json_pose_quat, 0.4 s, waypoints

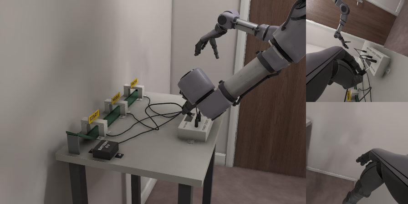R 584 -216 134, 0 0 -100, 100 0 0, 96, tips 15 -12 123, 26 105 124, 5 106 125, -16 106 122, -40 102 103. L 296 484 141, 57 -19 -80, -3 97 -25, 6, tips 15 -36 124, 21 -59 125, 5 -55 125, -12 -42 56, -28 -39 51. Base. Camera -185 1342 556, 54 -76 -37, -81 -58 0
{"right": {"position": [0.584, -0.216, 0.134], "rotation": [0.000, -0.707, -0.707, 0.000], "gripper": 0.096, "thumb": [0.015, -0.012, 0.123], "index": [0.026, 0.105, 0.124], "middle": [0.005, 0.106, 0.125], "ring": [-0.016, 0.106, 0.122], "little": [-0.040, 0.102, 0.103]}, "left": {"position": [0.296, 0.484, 0.141], "rotation": [0.294, -0.050, 0.948, -0.114], "gripper": 0.006, "thumb": [0.015, -0.036, 0.124], "index": [0.021, -0.059, 0.125], "middle": [0.005, -0.055, 0.125], "ring": [-0.012, -0.042, 0.056], "little": [-0.028, -0.039, 0.051]}, "base": [0.000, 0.000, 0.000]}

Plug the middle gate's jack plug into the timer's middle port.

{"right": {"position": [0.584, -0.215, 0.133]}, "left": {"position": [0.324, 0.397, 0.157], "rotation": [0.518, -0.035, 0.851, -0.076], "gripper": 0.000, "thumb": [0.017, -0.052, 0.118], "index": [0.020, -0.051, 0.122], "middle": [0.005, -0.048, 0.122], "little": [-0.027, -0.039, 0.051]}}
